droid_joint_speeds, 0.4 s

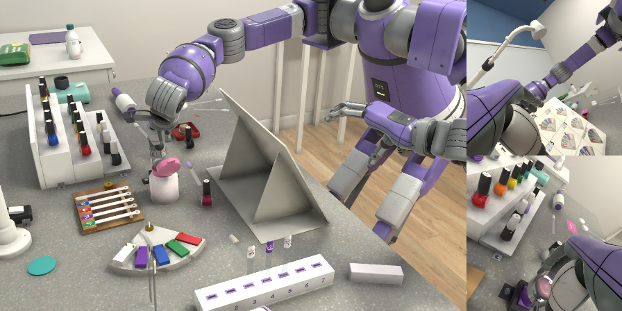R joints 115 13 -96 46 68 -110 142, 618 -206 65, 0 0 -100, -34 -94 0, 37, tips 15 20 124, 24 72 126, 7 72 125, -10 43 56. L joints 31 51 15 118 127 -74 -51, 385 192 209, 5 -68 -73, -22 70 -68, 96, tips 15 12 123, 21 -106 124, 4 -106 125, -13 -107 122. Torso joints 349. Base. Camera 1066 690 613, -53 -70 -48, -80 60 1

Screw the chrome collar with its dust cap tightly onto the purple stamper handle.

[0.14, 0.62, -0.24, 1.34, -0.44, 0.61, -0.87, 0.54, 0.001, -0.015, 0.000, 0.000, 0.014, 0.000, 0.000, 0.013, 0.001, 0.000, -0.004, 0.004, 0.00, 0.00, 0.00, -0.01, 0.00, 0.00, -0.01, 0.00, 0.000, 0.000, 0.000, 0.000, 0.000, 0.000, 0.000, 0.000, 0.000, 0.000, 0.000, 0.000, 0.002, 0.000, 0.000, 0.000]
